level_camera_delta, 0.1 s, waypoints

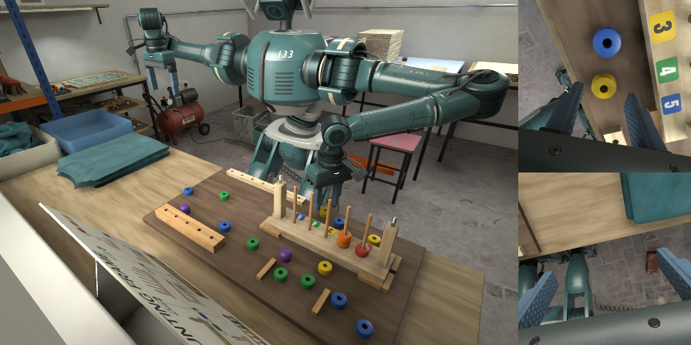R -330 248 968, 0 100 0, -79 0 61, 110. L 168 469 600, 0 100 0, -92 0 -38, 46. Base. Camera 530, -1 52 85, 100 3 0

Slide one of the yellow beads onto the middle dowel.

R499500500 L502522498500500500500 B500500500
